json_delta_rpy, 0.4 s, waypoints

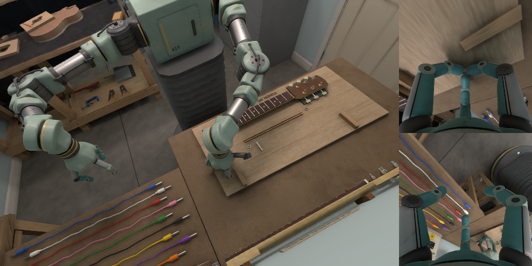R 421 -484 164, 0 0 -100, -36 93 0, 80, tips 0 -48 147, 42 24 147, -42 24 147. L 563 -87 22, 0 0 -100, 100 -1 0, 9, tips 0 12 132, 11 -6 132, -11 -7 132. Base. Camera 825 -177 739, -53 9 -84, 41 90 -16

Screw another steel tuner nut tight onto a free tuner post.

{"right": {"position": {"x": -0.3, "y": 0.0, "z": 0.2}, "rotation": {"roll": -0.1, "pitch": 0.0, "yaw": 0.0}, "thumb": {"thumb_x": 0.0, "thumb_y": -0.2, "thumb_z": 0.0}, "index": {"index_x": 0.3, "index_y": 0.1, "index_z": 0.0}, "middle": {"middle_x": 0.1, "middle_y": -0.2, "middle_z": 0.0}}, "left": {"position": {"x": -14.6, "y": 62.6, "z": 52.7}, "rotation": {"roll": 0.1, "pitch": 0.0, "yaw": 25.8}, "grip": 0.00, "thumb": {"thumb_x": 0.0, "thumb_y": -1.5, "thumb_z": -0.4}, "index": {"index_x": -2.1, "index_y": 1.5, "index_z": -0.4}, "middle": {"middle_x": 3.0, "middle_y": 2.0, "middle_z": -1.7}}, "base": {"forward": 0.0, "left": -0.1, "turn_left": 0.0}}
